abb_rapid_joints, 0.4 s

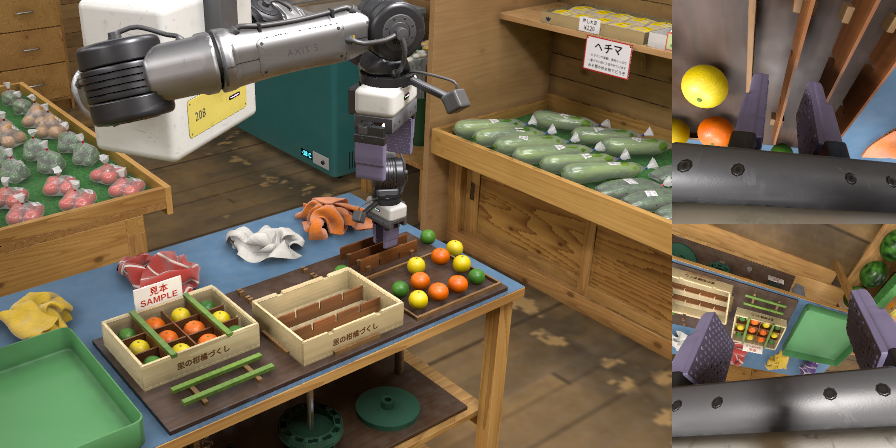R joints 117 51 -103 93 107 -97 42, 537 -313 608, 0 0 -100, 0 -100 0, 94. L joints 58 70 -122 106 48 -37 -60, 269 432 85, 0 0 -100, -86 50 0, 26. Torso joints 564. Base. Camera 901 -1306 1019, -36 82 -44, 92 40 0
T_ROB_R: MoveAbsJ [116.9,50.7,-103.3,93.2,107.2,-96.8,41.6], vmax, fine, tool0;
T_ROB_R: g_MoveTo 94.0;
T_ROB_L: MoveAbsJ [58.4,70.5,-122.5,105.8,48.5,-37.3,-60.3], vmax, fine, tool0;
T_ROB_L: g_MoveTo 26.5;
Set_torso [564.0];
Set_base [0.0,0.0,0.0];

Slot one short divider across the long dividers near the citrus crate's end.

T_ROB_L: MoveAbsJ [58.4,70.7,-123.1,102.2,51.6,-34.6,-64.5], vmax, fine, tool0;
Set_base [-0.1,-0.2,0.0];
